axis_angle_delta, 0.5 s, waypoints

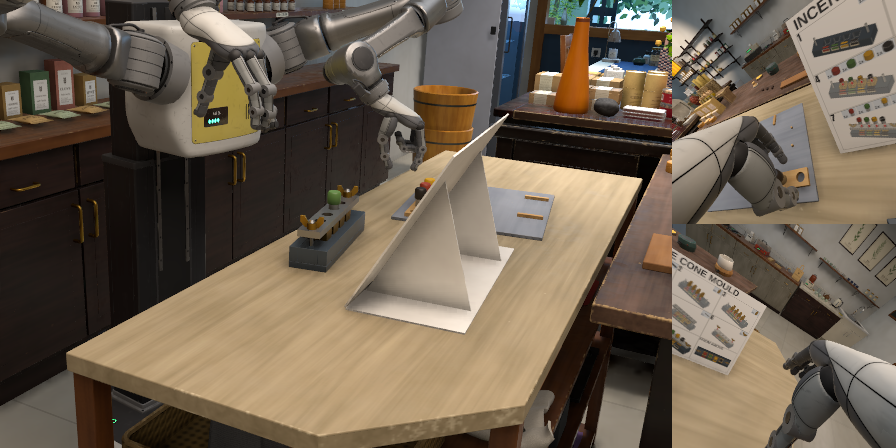R 561 -451 1144, 0 0 -100, 100 0 0, 104, tips 9 -10 133, 25 112 135, 6 113 135, -11 113 131. L 507 123 965, 1 -1 -100, -80 -61 0, 21, tips 14 -25 134, 17 -77 136, 7 -47 80, -11 -44 71. Base. Camera 1300 -1254 1337, -54 78 -31, 81 58 4

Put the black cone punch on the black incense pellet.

right position: 0.0 0.0 0.0; rotation: -0.44 -0.15 -0.88 0.3; thumb: 0.0 0.0 0.0; index: 0.0 0.0 0.0; middle: 0.0 0.0 0.0; ring: 0.0 0.0 0.0
left position: 0.5 5.8 -1.1; rotation: 0.10 0.14 0.98 4.4; gripper: 2.2; thumb: 0.0 0.0 0.0; index: 0.0 0.1 0.0; middle: 0.0 0.0 -0.1; ring: 0.0 0.0 -0.1
base: 0.0 0.0 0.0
